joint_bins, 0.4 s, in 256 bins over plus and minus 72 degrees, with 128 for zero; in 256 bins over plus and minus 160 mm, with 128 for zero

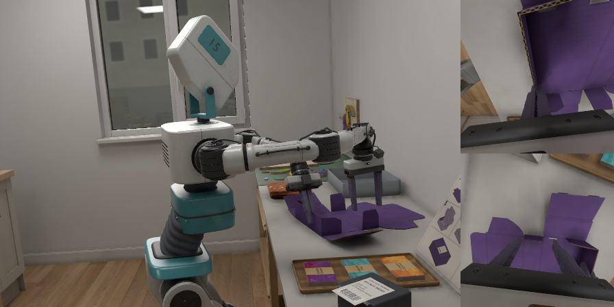R joints 93 17 -92 60 91 -88 -44, 600 -127 96, 6 0 -100, -100 6 -6, 82. L joints 80 28 -91 101 92 -58 -20, 430 -42 41, -2 -50 -86, 100 0 -2, 3. Torso joints 310. Base. Camera -211 -1413 559, 25 95 -17, 96 -26 -7

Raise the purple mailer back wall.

127 123 129 117 128 128 117 164 128 128 128 128 128 128 128 1 128 128 128 128
